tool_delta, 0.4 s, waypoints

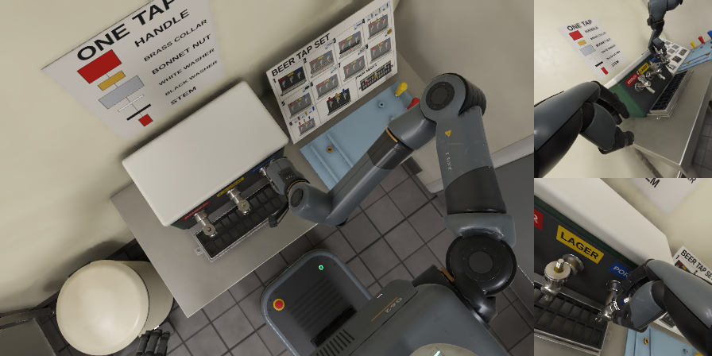R 29 1122 210, -1 100 0, -47 0 88, 22, tips 17 26 124, 25 66 125, 6 64 124, -13 42 57. L -258 1130 -201, 6 84 53, -6 53 -84, 22, tips 17 -27 123, 25 -66 124, 6 -66 125, -14 -66 121. Base. Camera 2107, 0 98 19, 100 0 0

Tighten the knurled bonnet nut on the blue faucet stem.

R501502499498500592485t501505499i500498499m500498500r500499501 L500500500500500500501t500501500i500500500m500500500r500500500 B500500500
